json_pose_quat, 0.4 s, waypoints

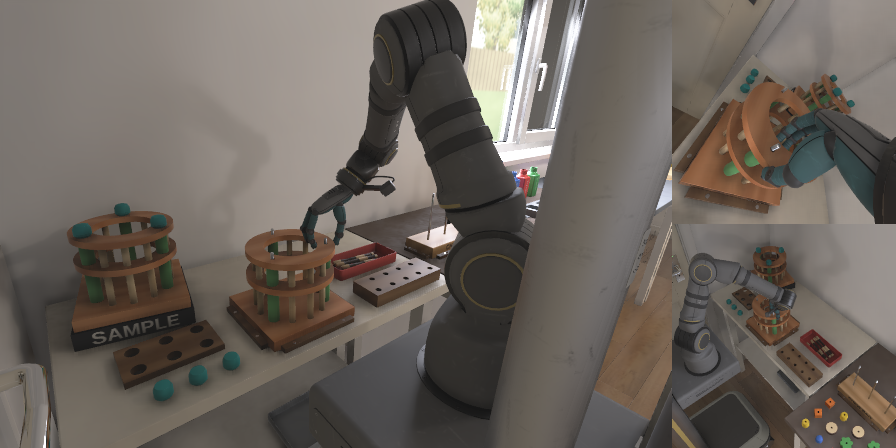R 426 -28 153, 2 3 -100, 32 95 3, 35, tips 13 15 105, 20 63 106, 6 61 106. Base. Camera -122 392 442, 73 -60 -34, -62 -78 3
{"arm": {"position": [0.426, -0.028, 0.153], "rotation": [0.009, 0.163, 0.986, 0.016], "gripper": 0.035, "thumb": [0.013, 0.015, 0.105], "index": [0.020, 0.063, 0.106], "middle": [0.006, 0.061, 0.106]}, "base": [0.000, 0.000, 0.000]}

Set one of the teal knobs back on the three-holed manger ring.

{"arm": {"position": [0.423, -0.011, 0.202], "rotation": [0.010, 0.265, 0.964, 0.014], "gripper": 0.043, "thumb": [0.013, 0.012, 0.105], "index": [0.020, 0.067, 0.106], "middle": [0.006, 0.067, 0.106]}}
